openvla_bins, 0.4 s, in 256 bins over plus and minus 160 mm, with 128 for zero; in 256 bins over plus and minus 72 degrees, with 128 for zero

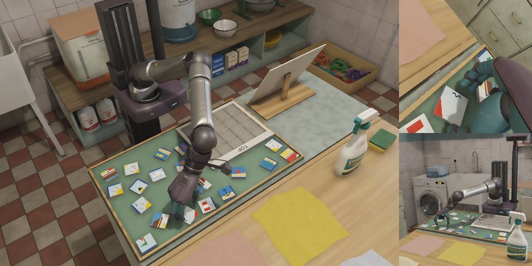R -37 239 1040, 3 71 70, -60 58 -56, 58, tips 15 11 124, 24 83 126, 6 83 126, -10 40 66, -22 39 60. Base. Camera 950, -5 -71 -70

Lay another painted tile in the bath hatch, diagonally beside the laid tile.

128 129 128 128 127 128 153 128 128 128 128 128 128 128 128 128 128 128 128 128 128 128 128 128 128
